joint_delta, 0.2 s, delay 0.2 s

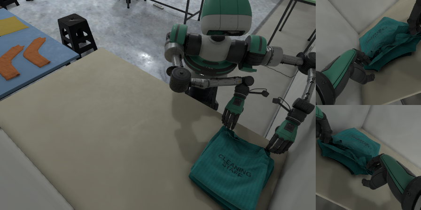R joints 98 -9 -93 101 38 -116 124, 426 158 68, 29 5 -96, 90 -36 25, 39, tips 15 19 124, 21 74 125, 4 74 125, -12 74 122, -27 76 109. L joints 109 98 -100 121 91 -35 -4, 505 328 69, 21 -13 -97, -88 42 -24, 39, tips 15 -20 124, 21 -74 125, 4 -74 125, -13 -74 121, -28 -76 109. Torso joints 156. Base. Camera 1077 -118 852, -65 -11 -75, -22 97 5

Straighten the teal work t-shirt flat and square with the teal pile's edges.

R510499500500511502504499t500499500i500500500m500500500r500500500l500500500 L501504502504501503499501t500500500i500500500m500500500r500500501l501500500 B500500500
